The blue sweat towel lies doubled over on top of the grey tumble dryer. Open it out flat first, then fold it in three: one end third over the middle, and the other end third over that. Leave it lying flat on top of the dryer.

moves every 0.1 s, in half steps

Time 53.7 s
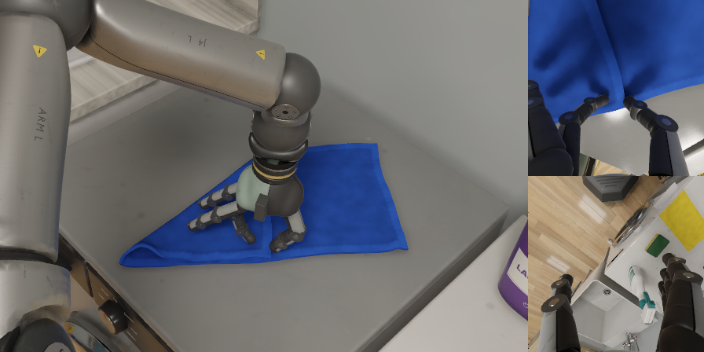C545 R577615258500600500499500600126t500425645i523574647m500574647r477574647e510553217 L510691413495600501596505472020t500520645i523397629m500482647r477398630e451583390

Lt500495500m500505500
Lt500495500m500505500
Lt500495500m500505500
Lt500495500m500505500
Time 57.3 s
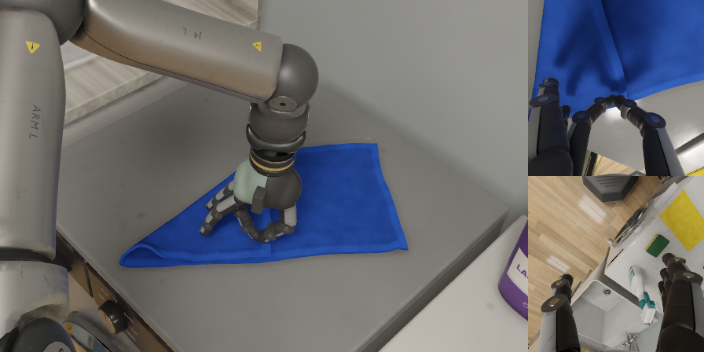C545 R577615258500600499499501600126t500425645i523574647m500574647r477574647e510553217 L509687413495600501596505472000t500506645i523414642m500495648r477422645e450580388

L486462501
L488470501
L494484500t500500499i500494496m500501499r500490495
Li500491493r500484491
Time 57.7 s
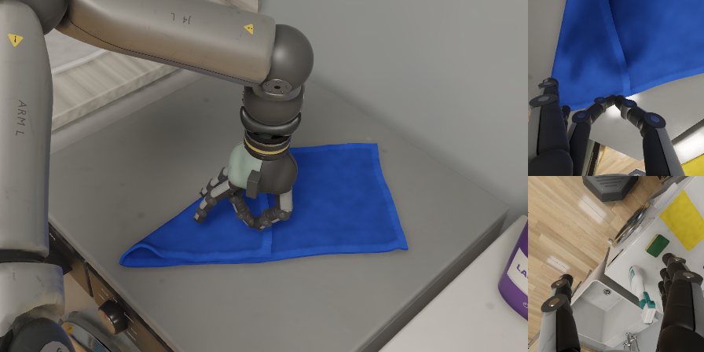C545 R577614258500600500499500600126t500425645i523574647m500574647r477574647e510553217 L507681414495600501596505472000t500506645i523414642m500495648r477422645e448576386

Li500489492r500482489
Lt500497498m500506496r500487491
Lt500497499m500506497r500493495
Lt500496499i500499499m500507497r500498498
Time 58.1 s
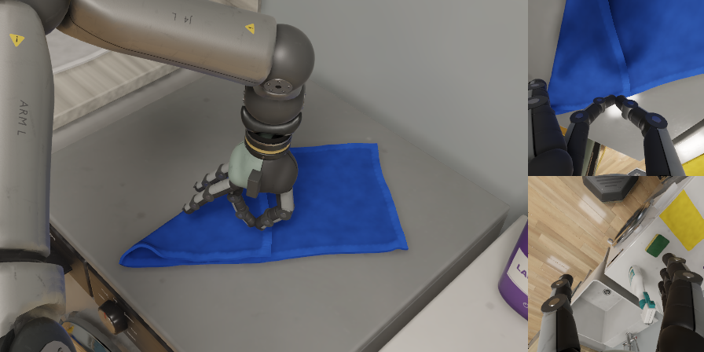C545 R577615258500600499499501600126t500425645i523574647m500574647r477574647e510553217 L507681414495600501596505472000t500507645i523403634m500493648r477404634e448576386

Li500501500m500507497r500502502
L500502500502498502500t500499499i500501500m500504498r500502502
L502508502502490504500t500510500i500497498m500492499r500498499
L506514506502484506500t500521500i500494496m500479500r500495496
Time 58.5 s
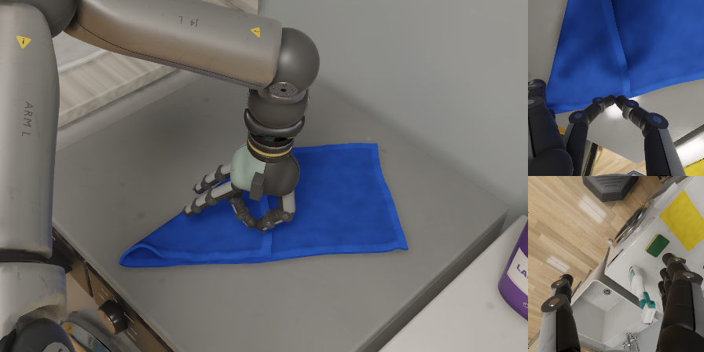C545 R577614258500600500499500600126t500425645i523574647m500574647r477574647e510553217 L507683414493600502597508477002t500510645i523402633m500491647r477403634e450577387

L509516507503482508500t500524500i500494495m500476500r500494495
L506518506501484508500t500520500
L506520504500486506500m500490499
L502520502t500505500i500497497r500499499
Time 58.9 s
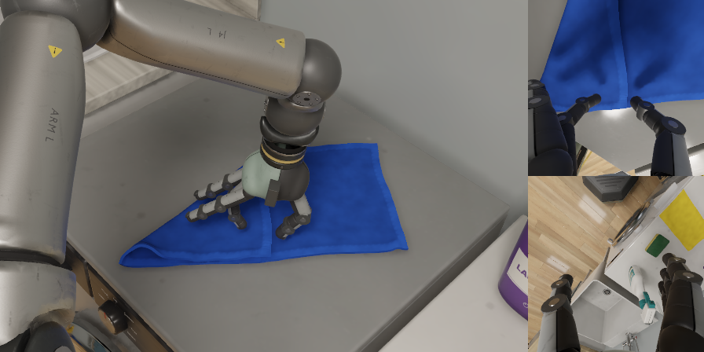C545 R577615258500600499499501600126t500425645i523574647m500574647r477574647e510553217 L510688416487599501598513488044t500532645i523400632m500470647r477398630e456582390

L496518500502496500500
L496512498502498500500
L496508498
L498506498
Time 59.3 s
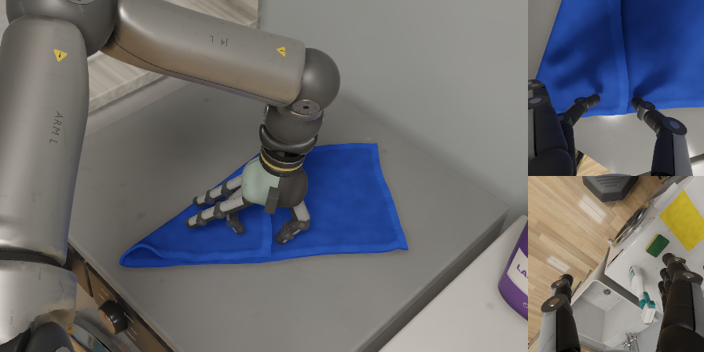C545 R577614258500600500499500600126t500425645i523574647m500574647r477574647e510553217 L509691416487599502599513489046t500532645i523400632m500469647r477398629e457584391

hold
hold
hold
L492498499
L486498499
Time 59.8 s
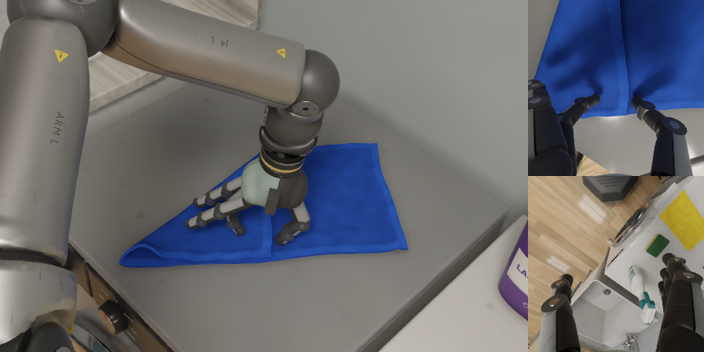C545 R577615258500600500499500600126t500425645i523574647m500574647r477574647e510553217 L509691416487599502599513489046t500532645i523400632m500469647r477398629e457584391

L484498499
L484498499
L484498499
L486496499
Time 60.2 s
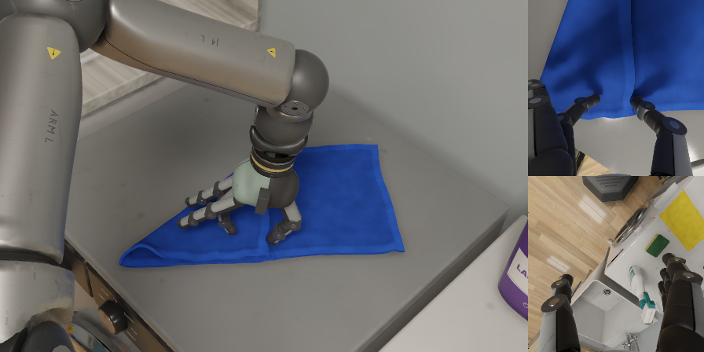C545 R577615258500600500499500600126t500425645i523574647m500574647r477574647e510553217 L506691416487599502599513489046t500532645i523400632m500469647r477398629e454583390

hold
L496498498
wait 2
Lt500497500i500497497m500502500
Lt500494500m500505500
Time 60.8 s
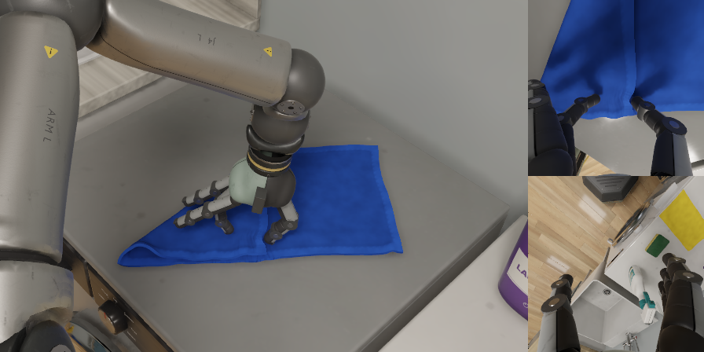C545 R577615258500600500499500600126t500425645i523574647m500574647r477574647e510553217 L505691417487599502599513489045t500532645i523400632m500469647r477398629e454583390

L500498498
Lt500494500i500497497m500505500
Lt500494500m500505500
Lt500494500m500505500
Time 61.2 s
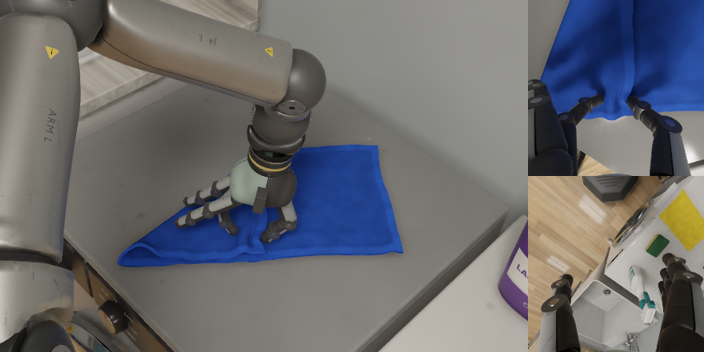C545 R577615258500600500499501600126t500425645i523574647m500574647r477574647e510553217 L505691417487599502599513489032t500525645i523401632m500475647r477398629e454583390

Lt500494500m500505500
Lt500494500m500505500
Lt500494500m500505500
Lt500494500m500505500
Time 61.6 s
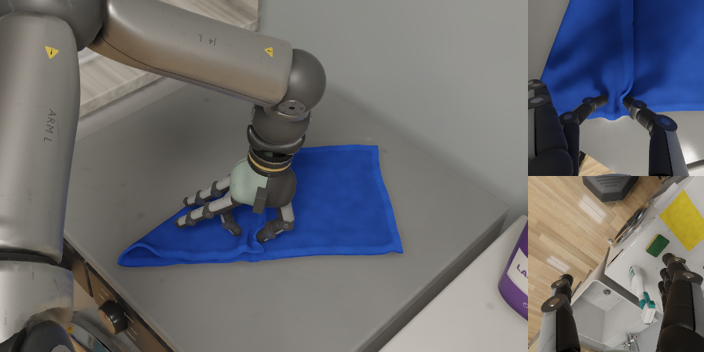C545 R577615258500600500499500600126t500425645i523574647m500574647r477574647e510553217 L505691417487599502599513489020t500519645i523401632m500481647r477398629e454583390

Lt500494500m500505500
Lt500494500m500505500
Lt500494500m500505500
Lt500494500m500505500
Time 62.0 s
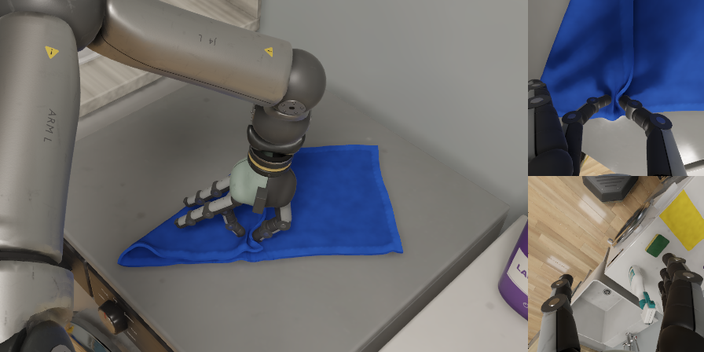C545 R577615258500600500499500600126t500425645i523574647m500574647r477574647e510553217 L505691417487599502599513489009t500513645i523401632m500486647r477398629e454583390

Lt500494500m500505500
Lt500494500m500505500
Lt500494499m500506499
Lt500493499m500507499
Lt500493499m500508499
Lt500494497i500497497m500509496r500501500
Lt500487494i500499499m500519491r500504503
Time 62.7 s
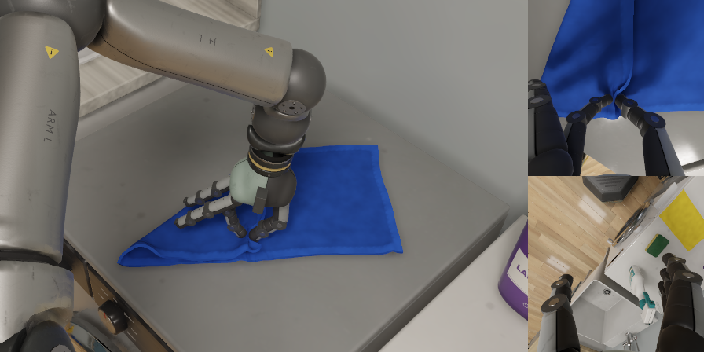C545 R577615258500600500499500600126t500425645i523574647m500574647r477574647e510553217 L505691417487599502599513489003t500508647i523401632m500488649r477398629e454583390

Lt500481490i500502502m500528485r500506505
Lt500480490i500505504m500529485r500506505
Li500506504r500506505
Li500506504r500506505
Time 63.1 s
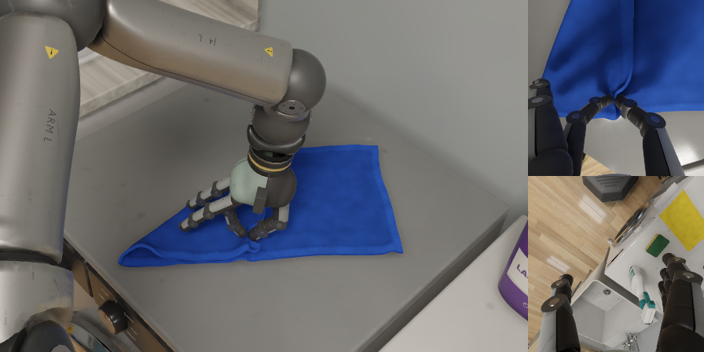C545 R577615258500600500499500600126t500425645i523574647m500574647r477574647e510553217 L505691417487599502599513489001t500507646i523407637m500488648r477405635e454583390

L500496498i500505504r500507505
Li500507504r500507504
L500498498r500507504
L500498498i500504502r500507504
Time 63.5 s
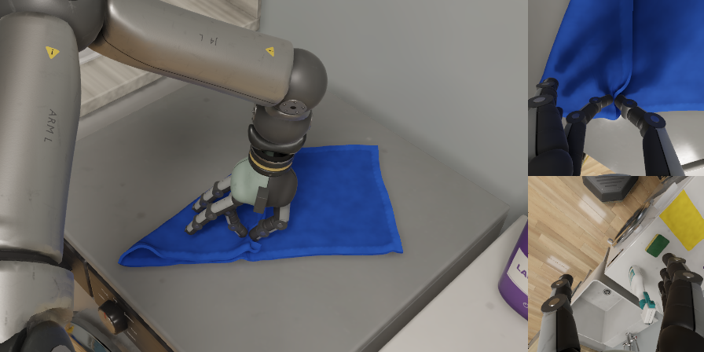C545 R577615258500600500499500600126t500425645i523574647m500574647r477574647e510553217 L505691417487599502599513489001t500507646i523414641m500488648r477412640e454583390

L500498498i500504502r500507504
Li500505502r500507504
L500498498
Li500504502
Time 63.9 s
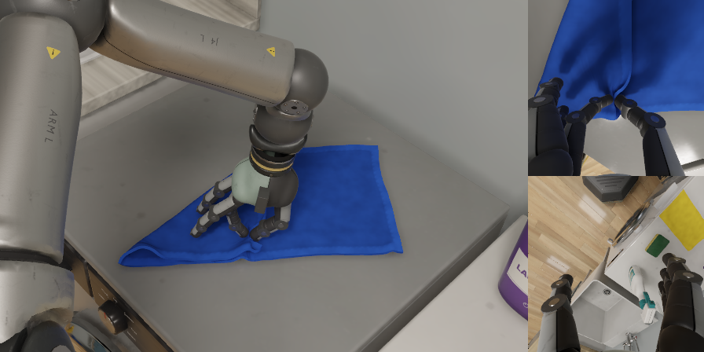C545 R577615258500600500499500600126t500425645i523574647m500574647r477574647e510553217 L506691417487599502599513489001t500507646i523420644m500488648r477420645e455583390

Li500503501
Lr500501500
Li500502501
hold
Lr500501500
L498496498
L496488498
L494480498
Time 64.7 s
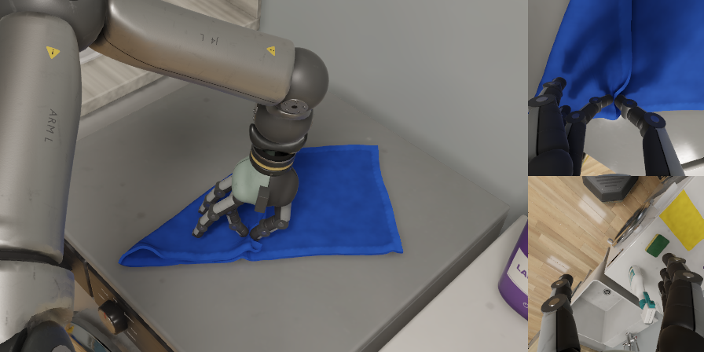C545 R577615258500600499499501600126t500425645i523574647m500574647r477574647e510553217 L506690417487599502599513489001t500507646i523422645m500488648r477423645e454582390

L492472499
L490466499
L486462499
L486464499
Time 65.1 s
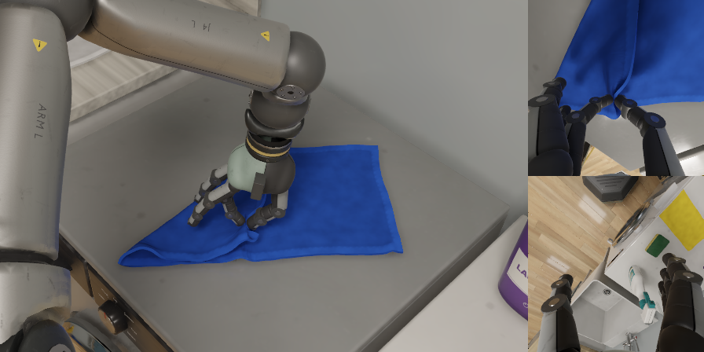C545 R577615258500600499499501600126t500425645i523574647m500574647r477574647e510553217 L504684417487599502599513489001t500507646i523422645m500488648r477423645e452578388

L490476499
hold
hold
hold
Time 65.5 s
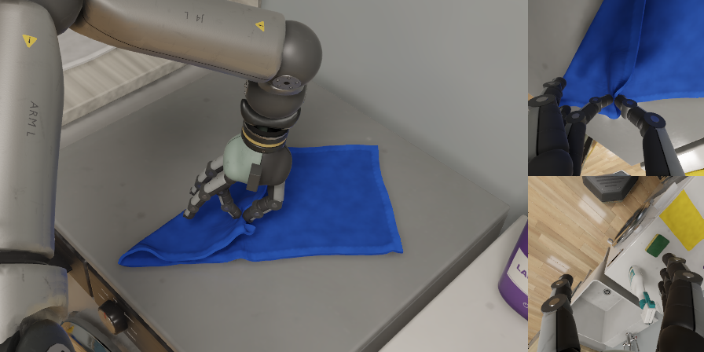C545 R577615258500600500499500600126t500425645i523574647m500574647r477574647e510553217 L503681417487599502599513489001t500507646i523422645m500488648r477423645e451576387

L488486507500502500500
L475472518500506500500
L464460526500508500500
L454456533500510500500
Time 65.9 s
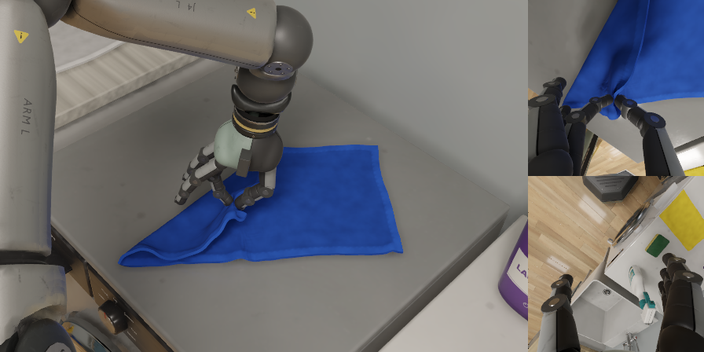C545 R577615258500600500499500600126t500425645i523574647m500574647r477574647e510553217 L499676421487599502598513485001t500507646i523423645m500488648r477423645e449573384

L443458544500512502500
L433464550500512502500
L427470553500514500500
L423478551500514500500
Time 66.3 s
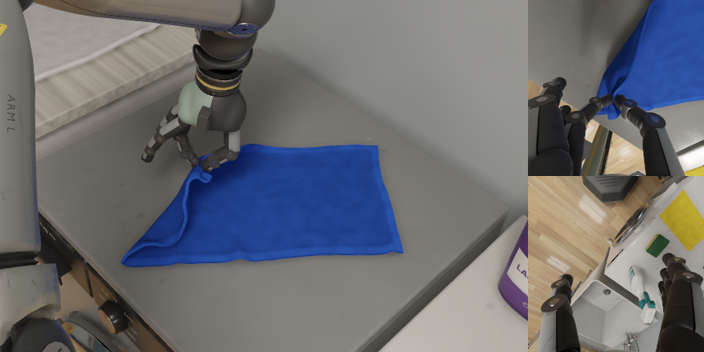C545 R577615258500600500499500600126t500425645i523574647m500574647r477574647e510553217 L487669430487599503596514477001t500507646i523423645m500488648r477423645e444567380

L423496551502514502500
L423516549502514502500e486514507
L427528549502516502500
L429538549502516504500
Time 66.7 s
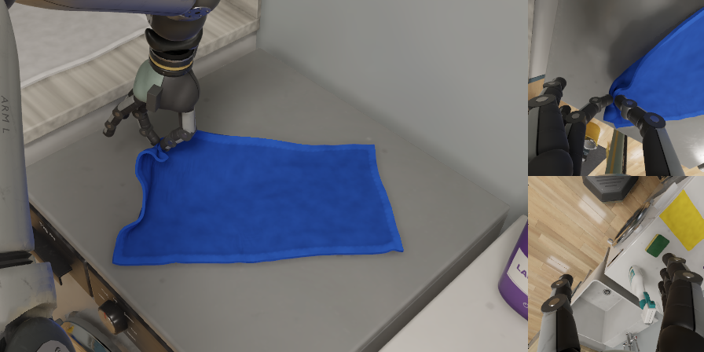C545 R577615258500600500499500600126t500425645i523574647m500574647r477574647e510553217 L469671443486599505593515465001t500507646i523423645m500488648r477423645e441569380

L439548546502514504500
L451558543502512504500
L462556537502508502500
L474548530502506502500
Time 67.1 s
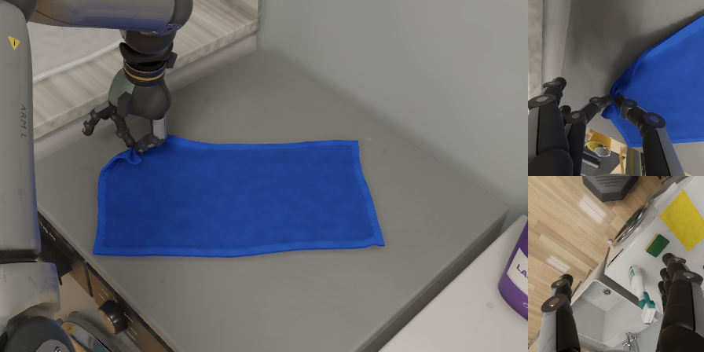C545 R577615258500600500499500600126t500425645i523574647m500574647r477574647e510553217 L458683453485599507589517457001t500507646i523423645m500488648r477423645e442576385

L483534521
L489524513
L494510504
hold
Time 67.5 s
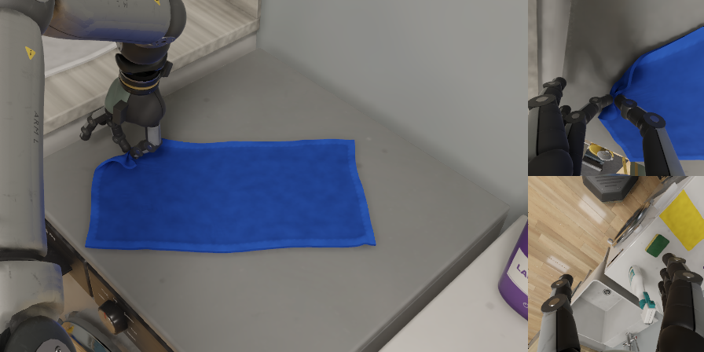C545 R577615258500600500499500600126t500425645i523574647m500574647r477574647e510553217 L455690457484598508588518456001t500507646i523423645m500488648r477423645e443581388

hold
L498496502502488504500t500482490
L496496506503476508500t500491494i500493497m500518490r500493497
L497496508505470510500t500510498i500486492m500499497r500486492
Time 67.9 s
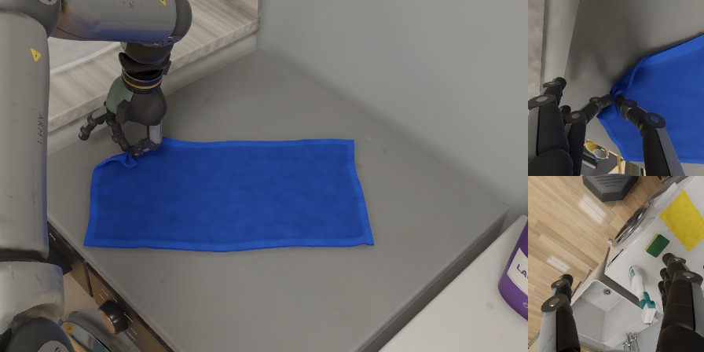C545 R577614258500600500499500600126t500425645i523574647m500574647r477574647e510553217 L455689458481598507591521464001t500507646i523421645m500488648r477422645e446582389

L495496510505468510500t500520499i500481488m500484499r500481489
L495494508503468510500t500524499i500483488m500481499
L496496506501468508500t500521500i500488491m500482501r500488492
L496498504500472504500t500511500i500493495m500492500r500492493
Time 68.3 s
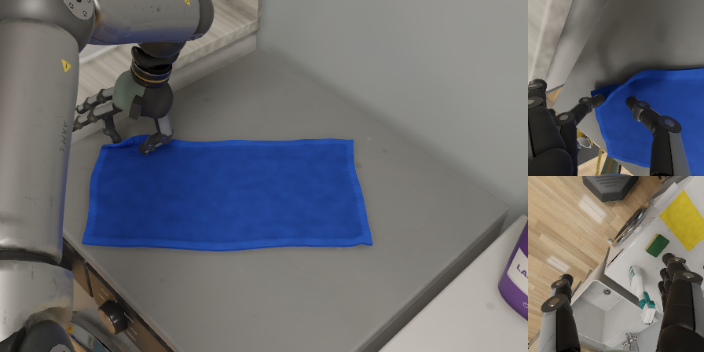C545 R577615258500600500499500600126t500425645i523574647m500574647r477574647e510553217 L454689460472596503595528488036t500527645i523402633m500473646r477403634e452587392

L496498502502480502500t500504500i500496497m500498500
L498496500502490502500i500497498
hold
L498498496500500500500
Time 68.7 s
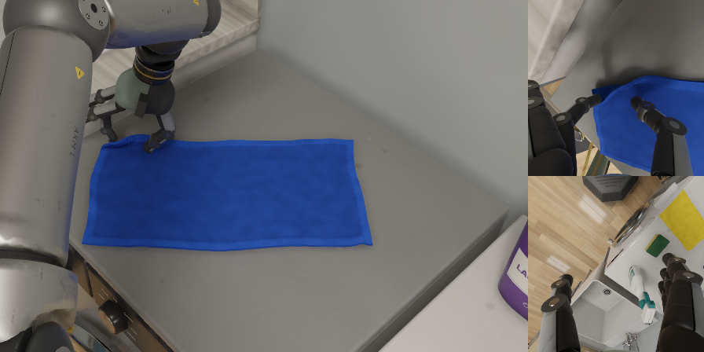C545 R577614258500600500499500600126t500425645i523574647m500574647r477574647e510553217 L454689461471596501596529497043t500531645i523397629m500471647r477398629e454589392

hold
hold
L498498498
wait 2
L484496499500494506500
L468496504501488514500e525534512
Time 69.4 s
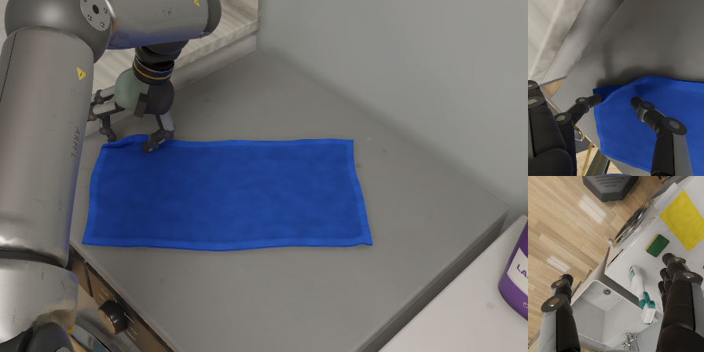C545 R577614258500600500499500600126t500425645i523574647m500574647r477574647e510553217 L453688461469595501595531499043t500531645i523397629m500471647r477397629e455590393

L465496514499484516500
L464494524501482514500
L466490528505484510500
L474482528506486506500
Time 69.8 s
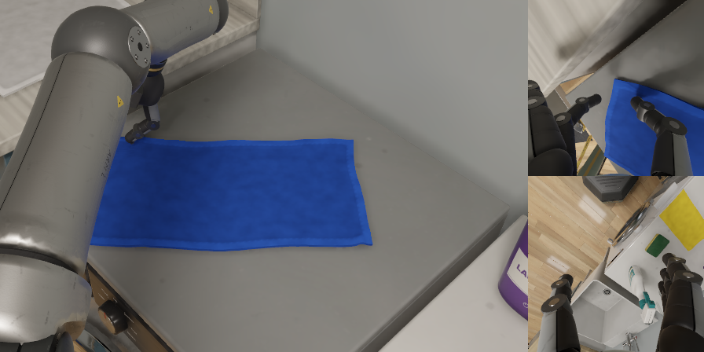C545 R577615258500600499499501600126t500425645i523574647m500574647r477574647e510553217 L446688467460591497591540511043t500531645i523397629m500471647r477397629e464601395

L485468521510488499500e520510501
L499458510512492495500e494470494
L512454495507498488500e475446490
L519458481503502482500e465448492
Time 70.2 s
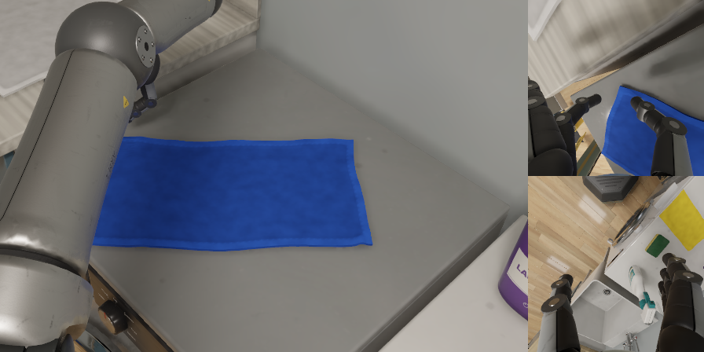C545 R577615258500600500499500600126t500425645i523574647m500574647r477574647e510553217 L446680470464593500591536519043t500531645i523397629m500471647r477397629e463597394

L523462476499502480500e463456488
L524464474497502478500
L524464474497504478500
L524466474497504480500
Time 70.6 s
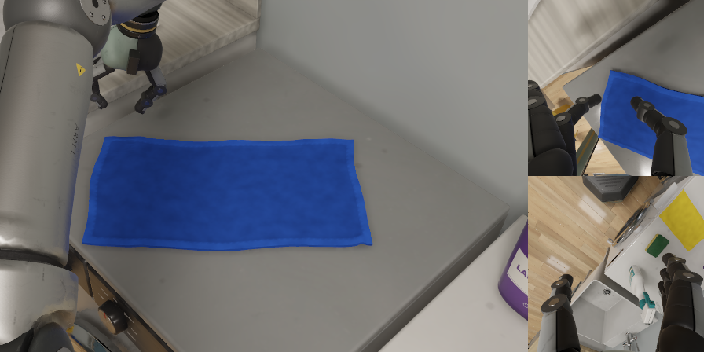C545 R577615258500600499499501600126t500425645i523574647m500574647r477574647e510553217 L452672465479598500596521516043t500531645i523397629m500471647r477397629e454586391

L519470479499502482500
L515476483499502484500
L507484488
L502494494
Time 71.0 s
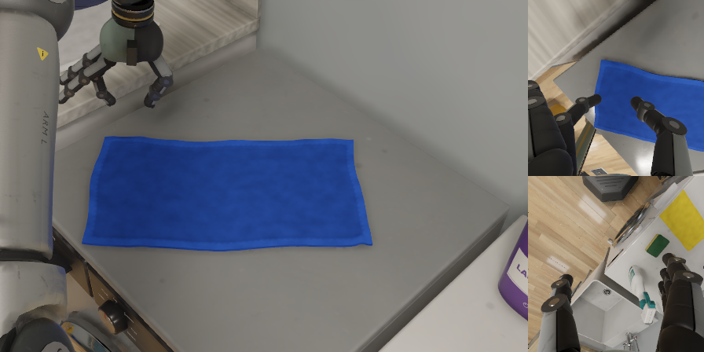C545 R577614258500600500499500600126t500425645i523574647m500574647r477574647e510553217 L455667462489599499598511515043t500531645i523397629m500471647r477397629e448581389

hold
hold
L495504480500502498500
L491510460500502496500
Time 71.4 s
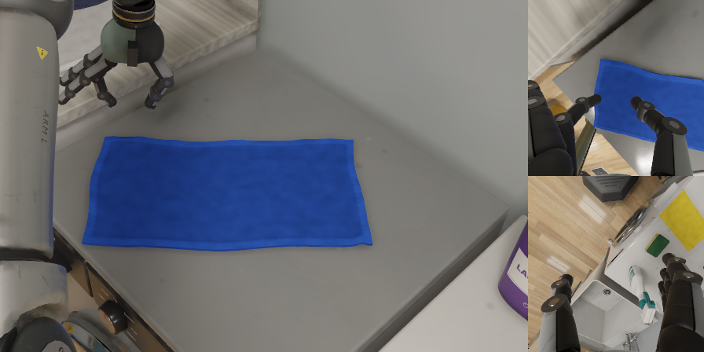C545 R577615258500600499499501600126t500425645i523574647m500574647r477574647e510553217 L456668461490599499598511514043t500531645i523397629m500471647r477397629e446581388

L488514445500504494500
L488520435500506494500
L487526423502506494500
L486528415502506494500
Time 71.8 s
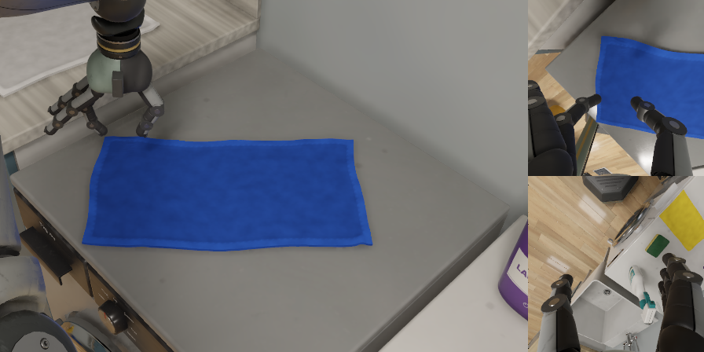C545 R577614258500600500499500600126t500425645i523574647m500574647r477574647e510553217 L453673447494600500599506510043t500531645i523397629m500471647r477397629e428577382

L484528411500506494500
L484530413500506494500
L484532415500506494500
L487534419500506494500
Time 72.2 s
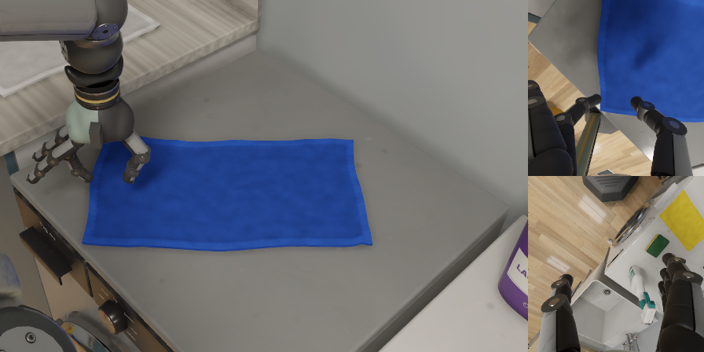C545 R577615258500600500499500600126t500425645i523574647m500574647r477574647e510553217 L450680428498600501600502506043t500531645i523397629m500471647r477397629e412576372

L490542441
L496548468498502498500
L499542484
L499528492
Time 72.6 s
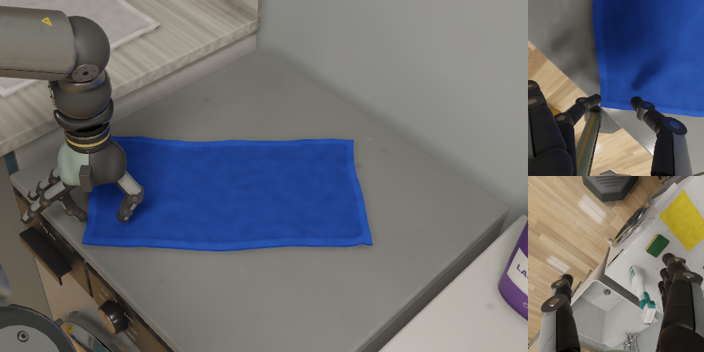C545 R577615258500600500499500600126t500425645i523574647m500574647r477574647e510553218 L450688420500600500600500504043t500531645i523397629m500471647r477397629e407579370

L498512494
hold
hold
hold
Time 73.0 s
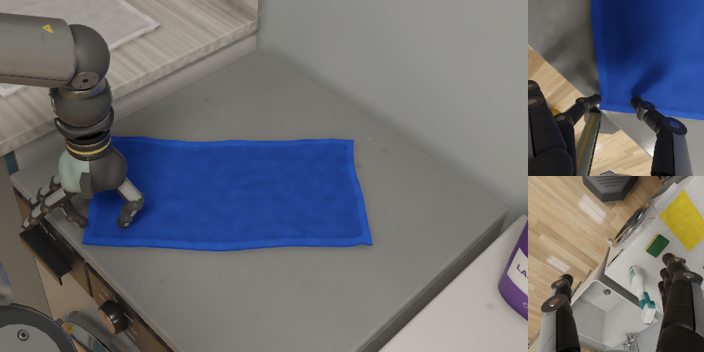C545 R577615258500600500499500600126t500425645i523574647m500574647r477574647e510553217 L449691419500600500600500504043t500531645i523397629m500471647r477397629e407580371

hold
L500500498
L498502498
L498502498
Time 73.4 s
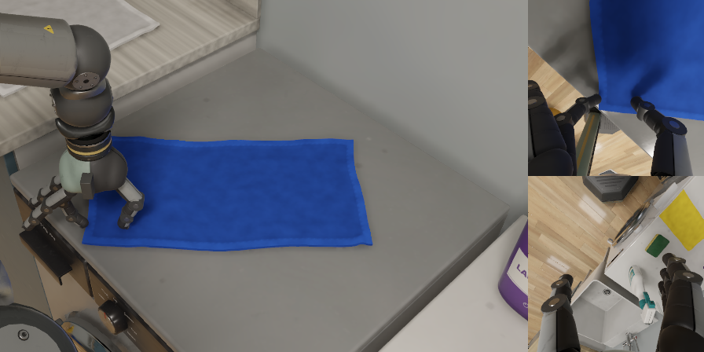C545 R577615258500600499499501600126t500425645i523574647m500574647r477574647e510553218 L450692419500600500600500504043t500531645i523397629m500471647r477397629e407580371

hold
L498500498
L498502498
L498502498
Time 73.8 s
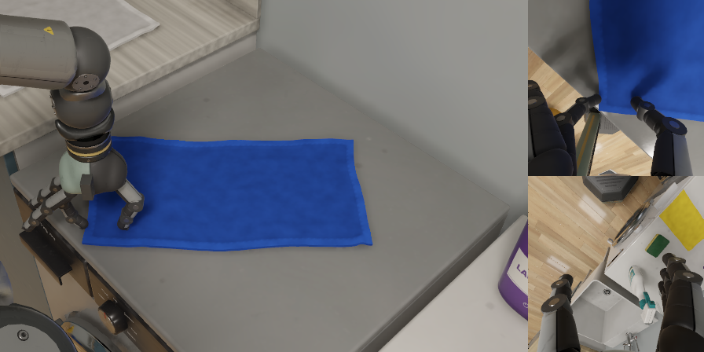C545 R577615258500600500499500600126t500425645i523574647m500574647r477574647e510553217 L449692419500600500600500504043t500531645i523397629m500471647r477397629e407580371

L498502498
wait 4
L500500498
hold
L498502498
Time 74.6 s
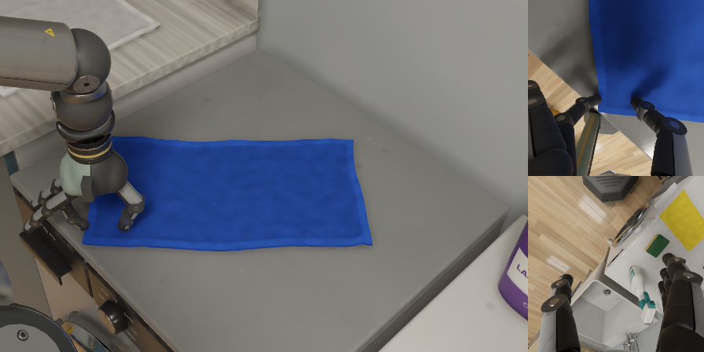C545 R577615258500600500499500600126t500425645i523574647m500574647r477574647e510553217 L450693419500600500600500504043t500531645i523397629m500471646r477397629e407581371

hold
hold
Lt500499501
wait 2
Lt500497500m500503500
Lt500494500m500505500
hold
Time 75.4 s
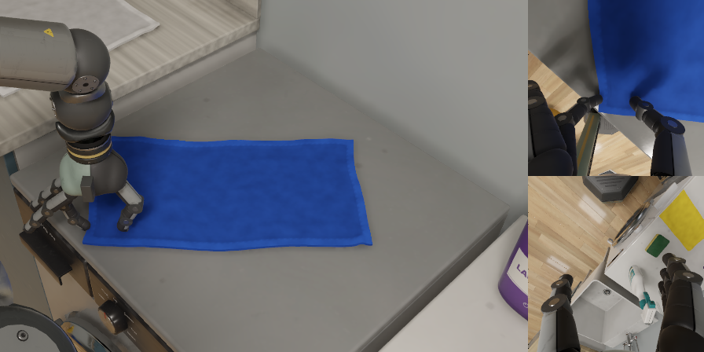C545 R577615258500600500499500600126t500425645i523574647m500574647r477574647e510553218 L450693419500600500600500504037t500528645i523397629m500474646r477397629e407581371

Lt500494500m500505500
Lt500494500m500505500
Lt500494500
Lt500494500m500505500
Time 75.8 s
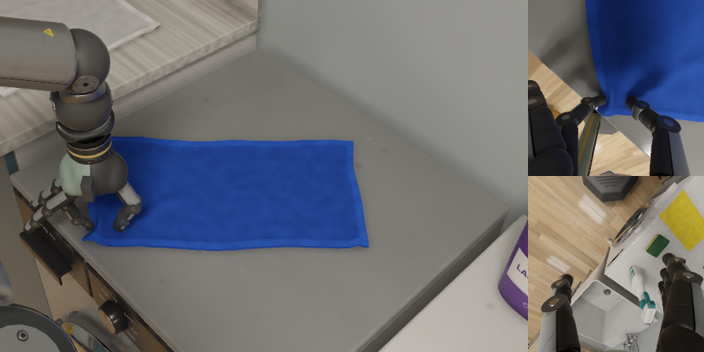C545 R577615258500600500499500600126t500425645i523574647m500574647r477574647e510553218 L450693419500600500600500504027t500523645i523397629m500478646r477397629e407581371

Lt500494500m500504500
Lt500494500m500504500
Lt500494500m500505500
Lt500494500
